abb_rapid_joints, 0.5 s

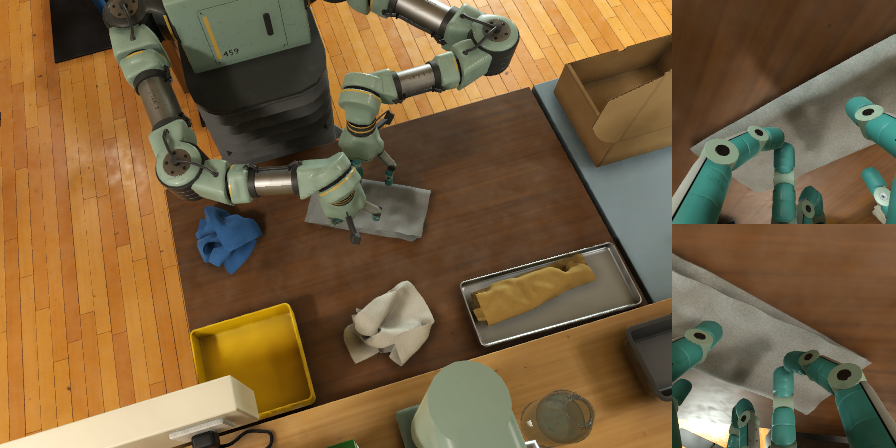R joints 84 -2 -83 72 130 -113 -130, 475 106 854, -17 10 -98, -49 -87 0, 37, tips 0 -63 147, 7 4 147, -8 4 147. L joints 84 46 -87 135 108 -104 3, 397 160 850, 18 -10 -98, 48 88 0, 37, tips 0 63 147, 8 -4 147, -7 -4 147. Torso joints 280. Base. Camera 1003 17 1953, -42 5 -91, 27 96 -7
T_ROB_R: MoveAbsJ [83.9,-1.9,-83.2,72.2,129.8,-112.6,-130.2], vmax, fine, tool0;
T_ROB_R: g_MoveTo 37.3;
T_ROB_R: Set_thumb [0.0,-63.1,146.6];
T_ROB_R: Set_index [7.4,4.0,147.0];
T_ROB_R: Set_middle [-7.6,3.7,147.2];
T_ROB_L: MoveAbsJ [84.0,46.0,-87.4,135.1,108.0,-104.1,3.0], vmax, fine, tool0;
T_ROB_L: g_MoveTo 37.4;
T_ROB_L: Set_thumb [0.0,63.2,146.6];
T_ROB_L: Set_index [7.5,-4.1,146.5];
T_ROB_L: Set_middle [-7.3,-4.0,147.0];
Set_torso [280.1];
Set_base [0.0,0.0,0.0];

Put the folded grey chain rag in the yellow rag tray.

T_ROB_R: MoveAbsJ [81.0,-3.0,-83.6,71.6,126.0,-110.8,-131.0], vmax, fine, tool0;
T_ROB_R: g_MoveTo 36.5;
T_ROB_R: Set_thumb [0.0,-63.0,146.5];
T_ROB_R: Set_index [7.0,3.9,146.7];
T_ROB_R: Set_middle [-7.2,3.6,147.0];
T_ROB_L: MoveAbsJ [80.5,44.9,-88.2,134.2,103.4,-103.3,3.0], vmax, fine, tool0;
T_ROB_L: g_MoveTo 36.9;
T_ROB_L: Set_thumb [0.0,63.1,146.5];
T_ROB_L: Set_index [6.4,-3.9,146.4];
T_ROB_L: Set_middle [-7.1,-4.0,147.0];
Set_base [0.0,-0.1,0.0];
